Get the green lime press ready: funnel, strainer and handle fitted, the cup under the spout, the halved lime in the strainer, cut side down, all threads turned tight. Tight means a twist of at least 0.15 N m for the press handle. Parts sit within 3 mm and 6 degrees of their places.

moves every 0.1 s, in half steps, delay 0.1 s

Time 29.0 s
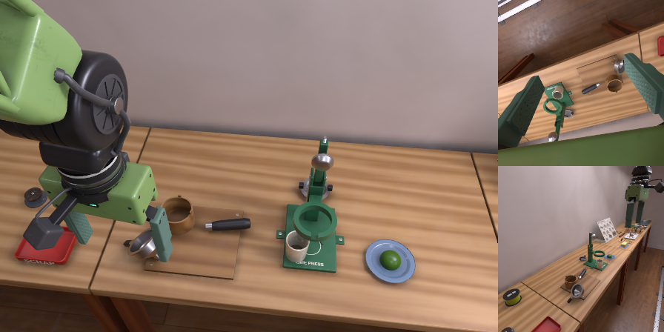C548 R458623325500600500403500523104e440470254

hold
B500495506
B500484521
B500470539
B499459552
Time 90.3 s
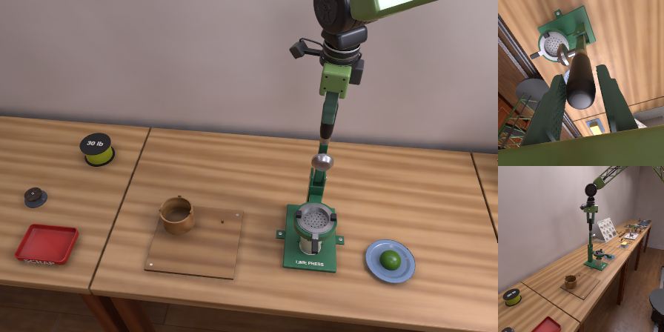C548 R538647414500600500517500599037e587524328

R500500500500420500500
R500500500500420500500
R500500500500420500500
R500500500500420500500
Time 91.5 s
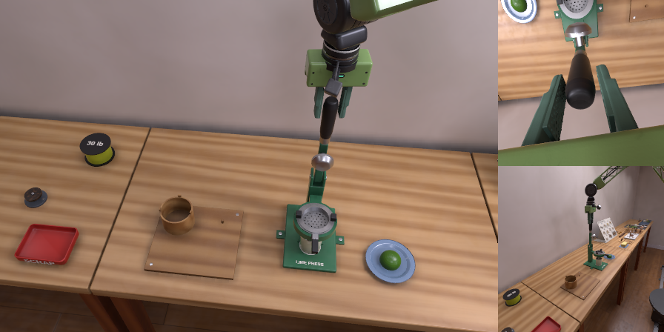C548 R538647413500600499400500491037e587524328

R500500500500420500500
R500500500501418501500
R500500500501418501500
R500500500500420500500
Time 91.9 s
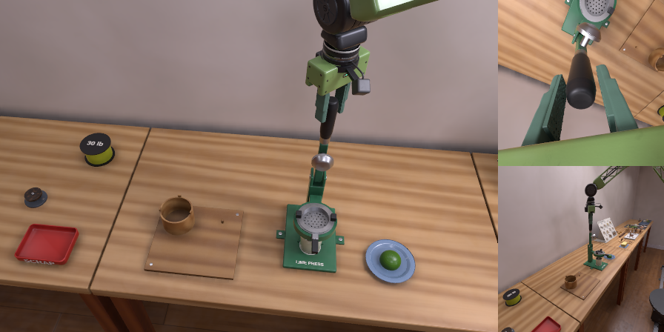C548 R538647413499600500429500430037e587523327

R499500501500420500500
R500500500500420500500
R501498499500420500500
R500500500500420500500
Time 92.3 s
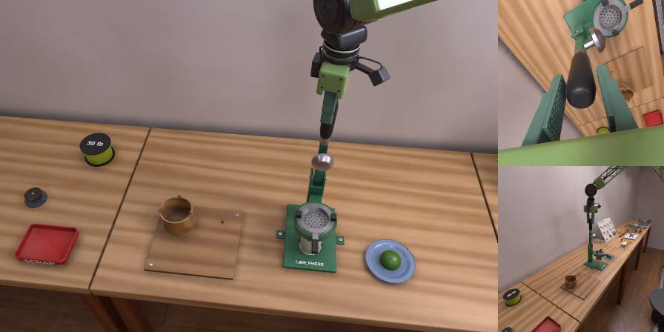C548 R538647413500600500482500402037e587524327

R499502501500420500500
R500500500500418500500
R500500500500418500500
R500500500500420500500
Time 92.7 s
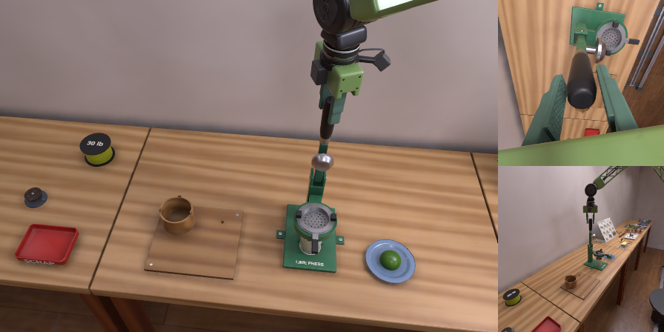C548 R538647414500600499542499409037e587524328

R500500500500420500500
R500500500501420501500
R500500500501420501500
R500500500500420500500
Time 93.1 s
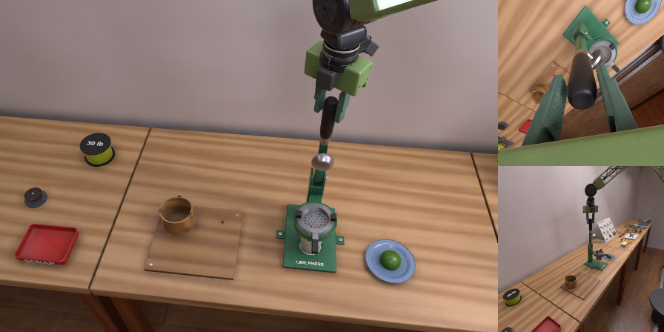C548 R538647414500600500582500443037e587524328

R500500500500420500500
R500500500500420500500
R500498500500426500500
R500500500500438500485
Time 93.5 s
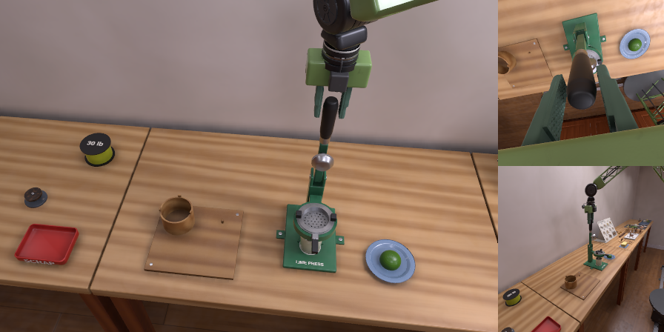C548 R538647413500600500600500507037e587524328

R500500500500466500500
R500500500500496500500
R500500500500530500500
R500500500500556500500
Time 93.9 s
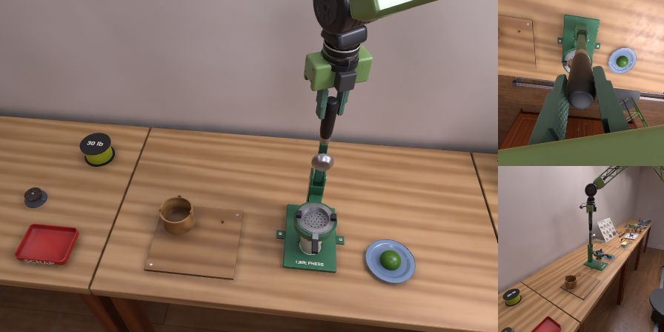C548 R538647414500600500596500527029e587524328

R500500500500572500500
R500500500500578500490
R500500500500580500500
R500500500500580500500
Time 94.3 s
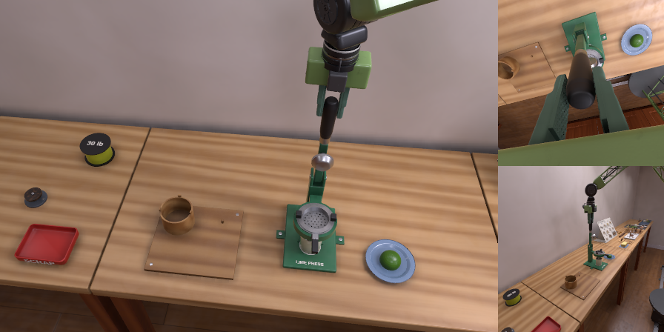C548 R538647413500600500596500471028e587524327

R499500499500580500500
R499500499500580500500
R500500500500580500500
R500500500500580500500
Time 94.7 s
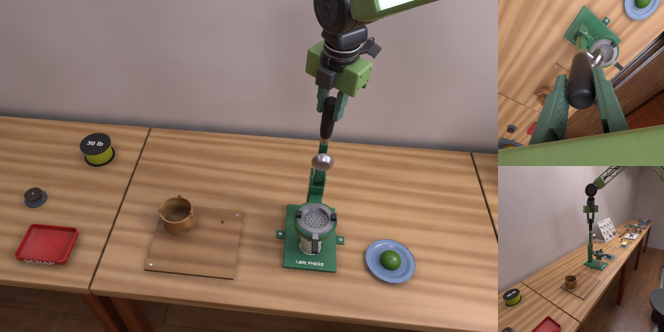C548 R538647413500600500568500426028e587523327

R500500500500580500500
R499500499500580500500
R499500499500580500500
R500500500500580500500
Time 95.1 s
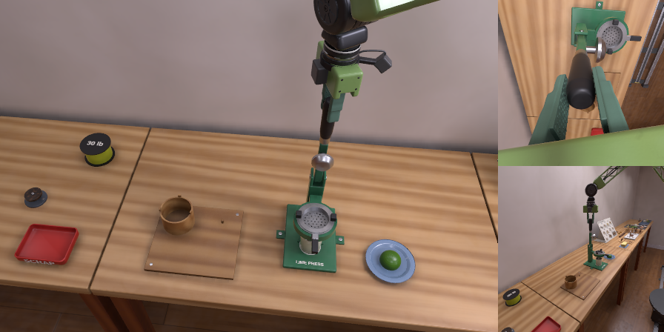C548 R538647413500600500506500400028e587523327

R500500500500580500500
R499500501500580500500
R497500500500580500500
R499500501500580500500
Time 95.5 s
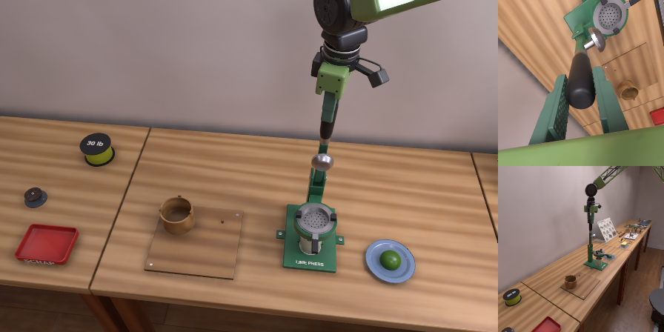C548 R538647413500600500448500415028e587523327

R500500500499578501500
R500500500500578500500
R499500501500580500500
R497500500499580501500
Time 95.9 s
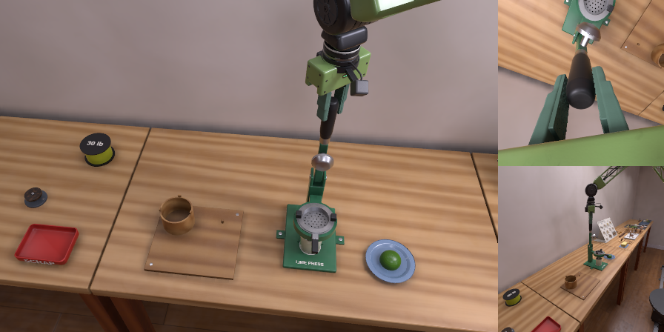C548 R538647413500600500412500452028e587523327

R499500501499580501500
R499500501499580501500
R499500501500580500500
R499500501499580501500
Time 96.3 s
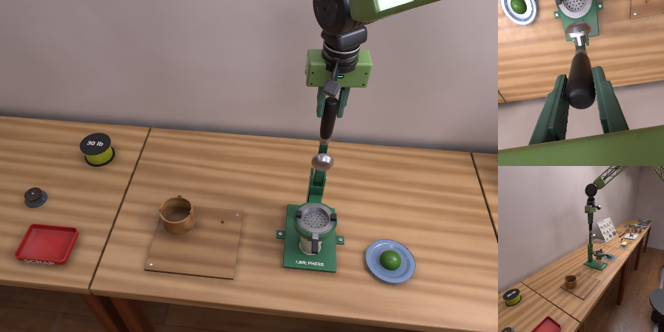C548 R538647413500600500402500518028e587524327

R499500501499580501500
R499500501500580500500
R500498500500580500500
R500498500500580500500
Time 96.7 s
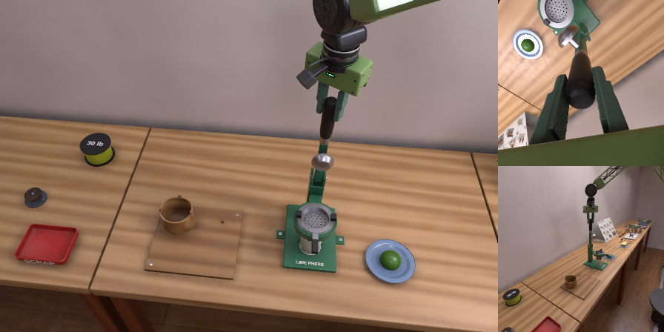C548 R538647413500600500429500571028e587524327

R500498500500580500500
R500498500500580500500
R500498500500580500500
R500498500500580500500
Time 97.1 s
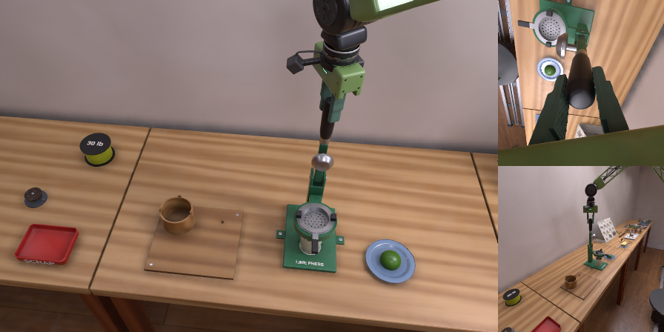C548 R538647413500600500482500598028e587524327

R500498500500580500500
R500498500500580500500
R500498500500580500500
R500498500500572500500
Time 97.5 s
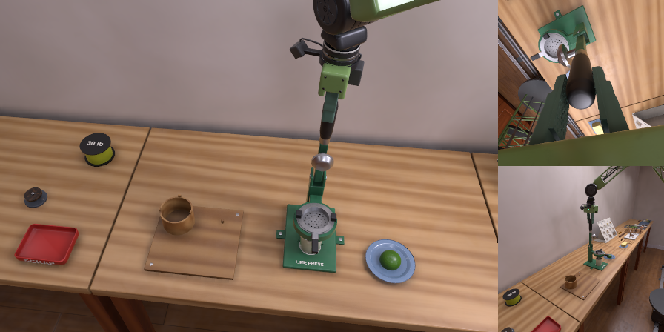C548 R538647413500600500541500591028e587524327

R500498500500562500510
R500498500500544500509
R500498500500522500500
hold
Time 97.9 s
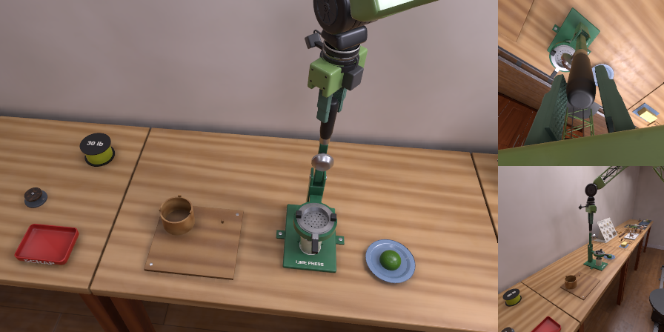C548 R538647413500600500573500569037e587523327

hold
R500502500500500500500
hold
R500500500
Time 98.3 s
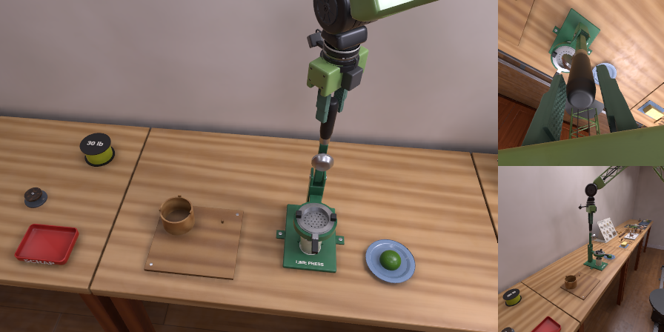C548 R538647414500600500575500566037e587524327

hold
hold
R500500500500470500500
R500500500500440500500
R500500500500426500500
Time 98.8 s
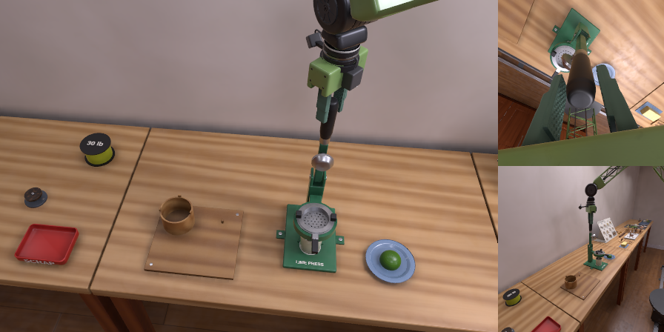C548 R538647414500600500564500577037e587524327

R500500500500422500500
R500500500500420500500
R500500500500420500500
R500500500500420500500
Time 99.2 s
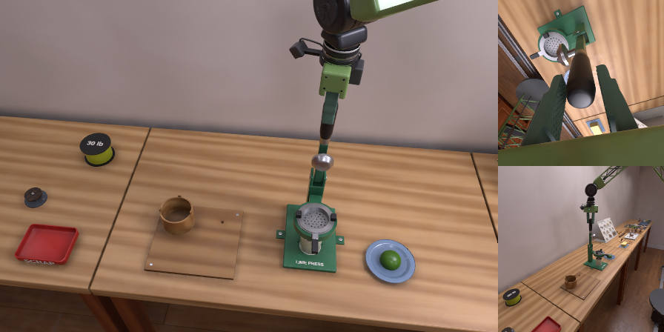C548 R538647414500600500517500598037e587524327

R500500500500418500500
R500500500500418500500
R500500500500420500500
R500500500500420500500
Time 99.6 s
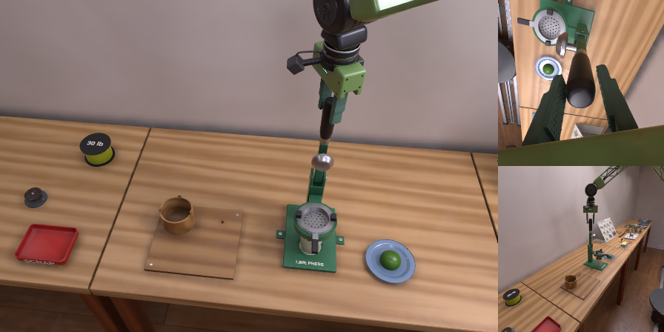C548 R538647414500600500457500590037e587524327

R500500500500420500500
R500500500500420500500
R500500500500420500500
R500500500500420500500
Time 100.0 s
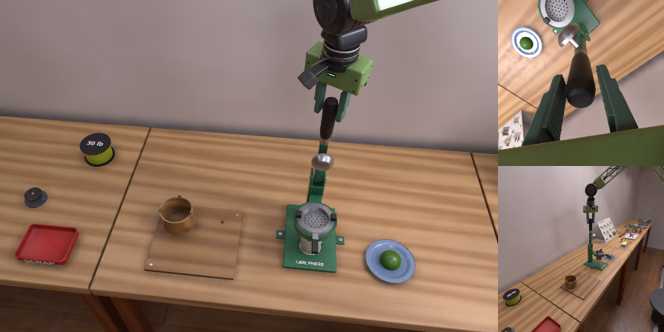C548 R538647414500600500413500550037e587523327

R500500500500420500500
R500500500500418500500
R500500500500418500500
R500500500500420500500
